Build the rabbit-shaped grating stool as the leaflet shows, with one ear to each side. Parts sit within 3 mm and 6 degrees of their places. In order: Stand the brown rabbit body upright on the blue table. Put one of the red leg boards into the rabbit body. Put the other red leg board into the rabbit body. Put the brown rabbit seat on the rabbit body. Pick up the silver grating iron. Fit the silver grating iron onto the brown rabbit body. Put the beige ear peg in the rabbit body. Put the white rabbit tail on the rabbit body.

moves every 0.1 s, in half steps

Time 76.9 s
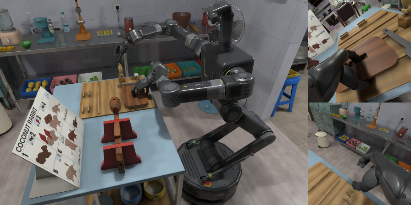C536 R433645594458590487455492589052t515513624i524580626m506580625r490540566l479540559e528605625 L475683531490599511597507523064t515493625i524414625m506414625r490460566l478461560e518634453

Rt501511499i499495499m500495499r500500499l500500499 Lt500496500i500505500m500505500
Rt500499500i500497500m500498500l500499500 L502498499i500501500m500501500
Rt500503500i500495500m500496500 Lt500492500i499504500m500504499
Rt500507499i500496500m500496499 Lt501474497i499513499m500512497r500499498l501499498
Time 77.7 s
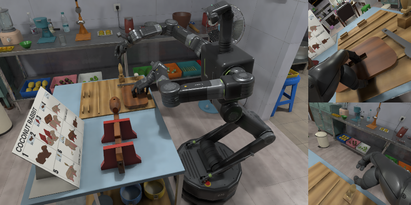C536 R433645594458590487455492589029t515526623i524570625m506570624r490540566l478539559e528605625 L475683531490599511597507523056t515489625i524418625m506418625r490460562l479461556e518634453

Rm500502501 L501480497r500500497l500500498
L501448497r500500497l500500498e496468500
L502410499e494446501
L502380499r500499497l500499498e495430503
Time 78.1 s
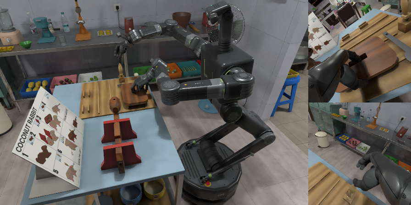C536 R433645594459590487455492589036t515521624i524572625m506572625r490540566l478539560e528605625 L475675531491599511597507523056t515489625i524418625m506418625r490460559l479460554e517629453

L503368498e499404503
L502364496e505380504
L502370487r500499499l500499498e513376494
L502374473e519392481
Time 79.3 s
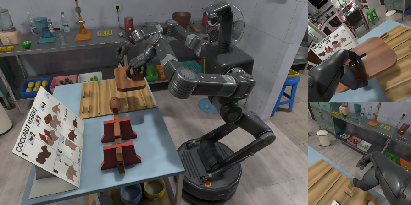C536 R438646589459589482455497589036t515521624i524572625m506572625r490540566l478539560e530606627 L474631493491599511597507522056t515489625i524418625m506418625r490458556l478458551e527601419

R584522431478502499500e517506513 L504496371e556520399
R586526430477504497500 L503498372500502500500e560522406
R581536433481506492500 L502498371e564524412
R571546439491510485500 L502496371e568524419
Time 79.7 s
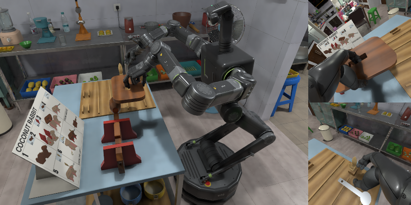C536 R454652576459587471458510590036t515521624i524572625m506572625r490540566l478539560e533607629 L474631469491599511598506521056t515489625i524418625m506418625r490458556l478458551e538605400

R553556452504512479500 L502496371e572520426
R529560471515514475500 L502498371
R510558485521514473500 L502498371498502501500
R499554494524516474500 L502496371
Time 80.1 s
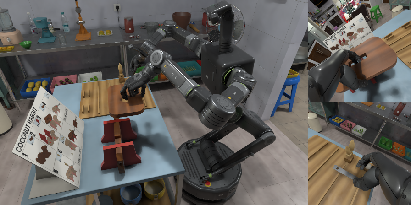C536 R461663570471593480468510594036t515521624i524572625m506572625r490540566l478539560e524605621 L474631444491599511598506520056t515489625i524418625m506418625r490458556l478458551e552609386

R498550497524514474500 L503498372
R497544499522512478500 L501500373499500503500
R499530498516508484500 L492518397
R500514500 L477546439e519522489
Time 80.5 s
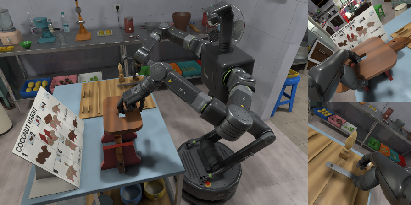C536 R460672570483598494476501597036t515521624i524572625m506572625r490540566l478539560e515606612 L473632422491599511598507520056t515489625i524418625m506418625r490458556l478458551e564614379

L466568483e496522500
L464570510e479524508
L474552518e481518507
Re500496500 L487524513
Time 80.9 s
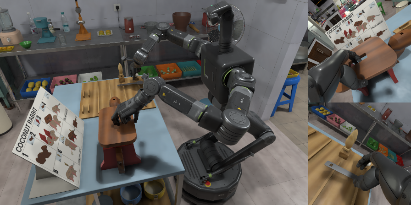C536 R460673570485599496477500597036t515521624i524572625m506572625r490540566l478539560e514607611 L467645419491599511598507519056t515489625i524418625m506418625r490458556l478458551e562618379

L499502505
hold
hold
hold
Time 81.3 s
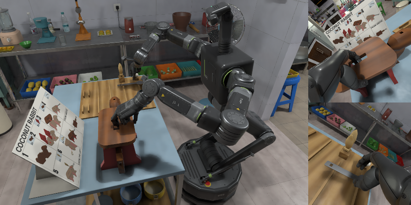C536 R460673570485599496477500597036t515521624i524572625m506572625r490540566l478539560e514606611 L466647419491599511598507520056t515489625i524418625m506418625r490458556l478458551e561619380

hold
R501500502 L501496502
R501500502 L501496502501502502500
hold
L501494502
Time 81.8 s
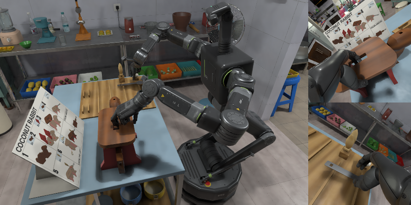C536 R460673570485599496477500597036t515521624i524572625m506572625r490540566l478539560e514606611 L466647420491599511598507519056t515489625i524418625m506418625r490458556l478458551e561619380

hold
hold
L504506502498500501500
L504516502
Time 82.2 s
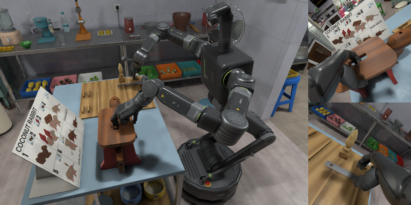C536 R460673570485599496477500597036t515521624i524572625m506572625r490540566l478539560e514606611 L466647420491599511598507519056t515489625i524418625m506418625r490458556l478458551e561619380

L505520501
L503514501
L503510501t503455486m500524494r500499500
L503510501
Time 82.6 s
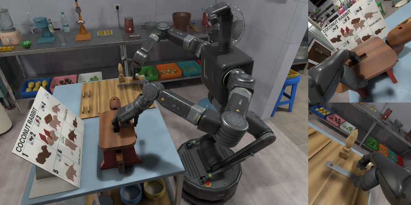C536 R460673570485599496477500597036t515521624i524572625m506572625r490540566l478539560e514606611 L466651420491599511598507519056t515489625i524418625m507418625r490457556l478458551e562621379

hold
L503500501
hold
hold
R500522500504500491500 L501500502t501476496i499513499m499512498
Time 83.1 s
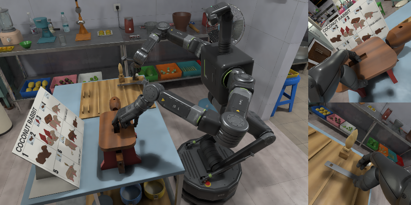C536 R460673570485599496477500597036t515521624i524572625m506572625r490540566l478539560e514606611 L466652420491599511598507519056t515489625i524418625m507418625r490457556l478458551e562621379

R500548500506500483500 Lt501500500i500501500m500501500
R500562500505500478500 Lt500501500i500499500m500499500
R498556501504500479500 Lt500501500i500498500m500498500
R500534500503500486500 Lt500501500i500498500m500497500
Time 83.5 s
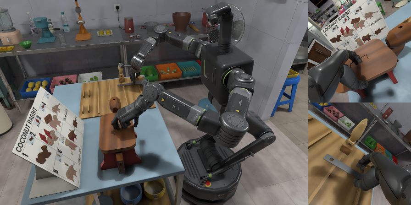C536 R460683570497600499477500597036t515521624i524572625m506572625r490540566l478539560e510610606 L466652420490599510598508519059t515491625i524417625m507417625r490457556l478458551e562621379

R501514502 Lt500502500i500497500m500497500
R503500501 Lt500508499i500492500m500490500r500502503l500501503
L503494501t500506500m500488500r500503504
L502472499t500503500i500497500m500489500r500500505l501502506
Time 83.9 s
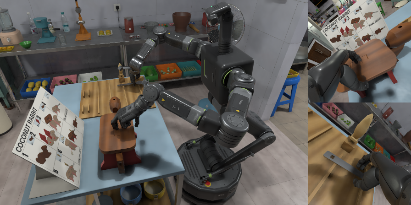C536 R460685570500600500477500597036t515521624i524572625m506572625r490540566l478539560e509611605 L466652420490599511598508519073t515497624i524409626m507408625r490459559l478459553e562621379

L504446500t500499500i500501500m500496500r500500503l501501504
L523426500i500502500m500503500r500500502l500500502e509466499
L546422503m500507500r500500502l500500502e524464493
L574430502r500500502e542474484
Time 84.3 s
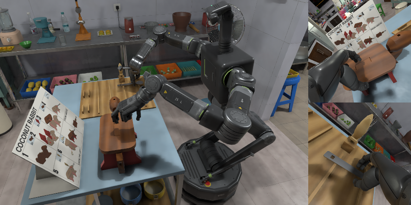C536 R460685570500600500477500597036t515521624i524572625m506572625r490540566l478539560e509610605 L468642420490599511598508519073t515496624i524410625m507406625r490459562l478460556e564616379

L594448502r500500502
L603456501501500497500r500500502l501500502
L603460501
L590464502
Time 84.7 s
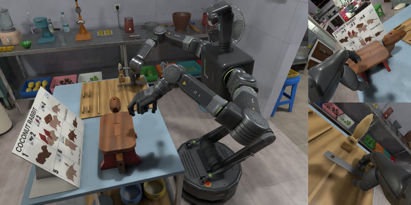C536 R460685570500600500477500597036t515521624i524572625m506572625r490540566l478539560e509611605 L488632420491599511598507519071t515496624i524410625m507410625r490459565l479461559e575615374

L573472501r500501501
L543482502
Lr500501501
hold
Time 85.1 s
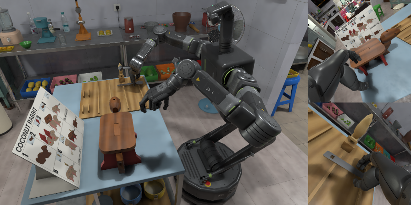C536 R460685570500600500477500597036t515521624i524572625m506572625r490540566l478539560e509611605 L498628420491599511598507519071t515496624i524410625m507410625r490460566l479461560e582614373

hold
hold
L503496501
hold
R501496502 L503496501
L503496501
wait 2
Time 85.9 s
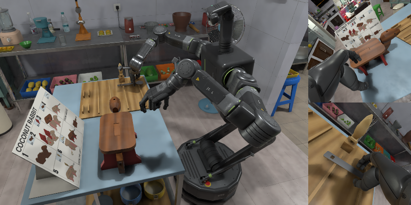C536 R460685570500600500477500597036t515521624i524572625m506572625r490540566l478539560e509610605 L498628420491599511598507519071t515496624i524410625m507410625r490460566l479461560e582614373

hold
R502498499t500504501i500497501m500495500
R503498498
Rt500504500i500496500m500495500
Rt500505500i500494500m500494500
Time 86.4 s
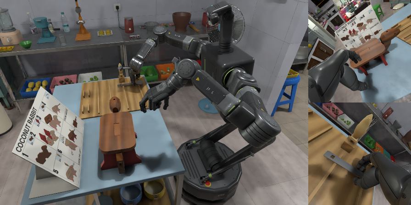C536 R460685570500600500477500597029t515525625i524569626m506567625r490540566l478539560e509610605 L498628420491599511598507519071t515496624i524410625m507410625r490460566l479461560e582614373

Rt500505500i500494500m500495500
Rt500505500i500495500m500494500
Rt500505500i500494500m500499500
Rt500505500i500494500
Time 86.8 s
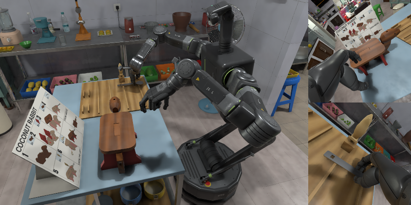C536 R460685570500600500477500597018t515530625i524562626m506563626r490540566l478539560e509610605 L498628420491599511598507519071t515496624i524410625m507410625r490460566l479461560e582614373

Rt500501499i500499499m500498499
R503494501t501510497i499495498m500493498r500500499l501500499
R502470499t502519493i498491496m499489496r500500497l501500497
R499440498498498501500t503525491i498488496m499488495
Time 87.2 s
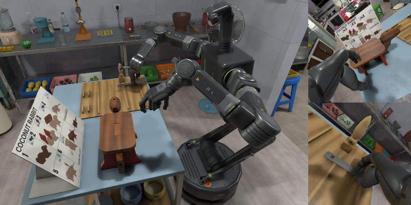C536 R460682569500600500477500597015t515531624i523562625m506561625r490540564l479539558e509610605 L497628420491599511598506519071t515496624i524410625m507410625r490460566l479461560e582614373

R494416487495488503500r500500497l501500497e514458508
R491410473491476505500i498488496r500500497l501500497
R483426456486462508500r500500497
R477452446483454510500r500500497l500500498
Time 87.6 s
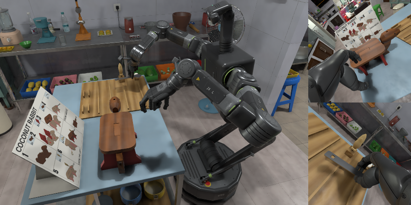C536 R458668563497600493460505591015t515532624i523562625m506561625r490540561l479539555e512603607 L498628420491599511598507519071t515496624i524410625m507410625r490460566l479461560e582614373

R471474440479448512500r500500497l500500498
R472482438479446512500
R472486438479446512500t502523492r500501498l500501498
R472486438479446515500e506506513
